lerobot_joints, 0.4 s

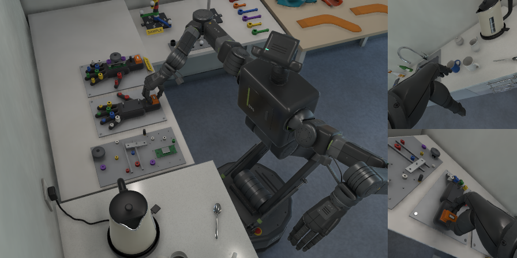R joints 116 103 -111 140 54 -71 57, 345 -389 917, 4 -3 -100, 97 -25 4, 18, tips 14 29 123, 24 61 125, 7 62 124, -10 43 56, -22 42 51. L joints 32 106 12 94 106 -90 7, 350 504 1199, 0 0 -100, -100 0 0, 96, tips 15 12 123, 21 -106 124, 4 -106 125, -13 -107 122, -28 -104 102. Torso joints 240. Base. Camera 914 705 2250, -37 -50 -78, -83 55 4
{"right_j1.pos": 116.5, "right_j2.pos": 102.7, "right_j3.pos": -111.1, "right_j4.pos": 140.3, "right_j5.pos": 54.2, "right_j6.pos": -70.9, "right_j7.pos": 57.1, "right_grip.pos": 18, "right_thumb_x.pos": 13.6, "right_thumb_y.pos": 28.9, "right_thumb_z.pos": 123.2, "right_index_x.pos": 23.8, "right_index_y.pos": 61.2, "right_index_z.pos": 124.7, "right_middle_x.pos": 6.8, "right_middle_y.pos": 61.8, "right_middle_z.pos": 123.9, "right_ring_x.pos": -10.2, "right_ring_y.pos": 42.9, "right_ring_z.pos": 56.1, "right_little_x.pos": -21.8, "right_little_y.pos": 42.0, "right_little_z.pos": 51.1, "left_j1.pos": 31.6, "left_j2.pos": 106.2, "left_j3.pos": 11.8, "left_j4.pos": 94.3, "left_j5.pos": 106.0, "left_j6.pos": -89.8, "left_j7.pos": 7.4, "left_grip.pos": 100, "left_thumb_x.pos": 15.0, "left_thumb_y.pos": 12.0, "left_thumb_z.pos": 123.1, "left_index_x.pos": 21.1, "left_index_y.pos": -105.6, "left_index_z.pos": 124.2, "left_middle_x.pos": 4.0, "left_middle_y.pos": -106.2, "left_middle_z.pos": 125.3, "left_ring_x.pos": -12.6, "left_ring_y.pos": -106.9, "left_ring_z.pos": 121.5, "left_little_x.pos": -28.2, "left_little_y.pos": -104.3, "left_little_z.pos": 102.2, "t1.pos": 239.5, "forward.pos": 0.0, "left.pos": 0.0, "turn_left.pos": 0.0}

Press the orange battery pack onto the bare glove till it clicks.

{"right_j1.pos": 116.8, "right_j2.pos": 102.9, "right_j3.pos": -109.1, "right_j4.pos": 140.9, "right_j5.pos": 56.5, "right_j6.pos": -72.6, "right_j7.pos": 56.4, "right_grip.pos": 3, "right_thumb_x.pos": 19.1, "right_thumb_y.pos": 61.7, "right_thumb_z.pos": 109.8, "right_index_x.pos": 21.3, "right_index_y.pos": 45.8, "right_index_z.pos": 119.2, "right_middle_x.pos": 5.6, "right_middle_y.pos": 47.0, "right_middle_z.pos": 118.1, "right_ring_x.pos": -10.6, "right_ring_y.pos": 42.4, "right_ring_z.pos": 55.6, "right_little_x.pos": -21.1, "right_little_y.pos": 41.1, "right_little_z.pos": 51.8, "left_j1.pos": 32.8, "left_j2.pos": 105.8, "left_j3.pos": 11.5, "left_j4.pos": 94.3, "left_j5.pos": 105.7, "left_j6.pos": -90.5, "left_j7.pos": 7.3, "left_grip.pos": 100, "left_thumb_x.pos": 15.0, "left_thumb_y.pos": 11.9, "left_thumb_z.pos": 123.1, "left_index_x.pos": 21.1, "left_index_y.pos": -105.6, "left_index_z.pos": 124.2, "left_middle_x.pos": 4.0, "left_middle_y.pos": -106.2, "left_middle_z.pos": 125.3, "left_ring_x.pos": -12.6, "left_ring_y.pos": -106.9, "left_ring_z.pos": 121.5, "left_little_x.pos": -28.2, "left_little_y.pos": -104.3, "left_little_z.pos": 102.2, "t1.pos": 239.4, "forward.pos": 0.0, "left.pos": 0.0, "turn_left.pos": 0.0}
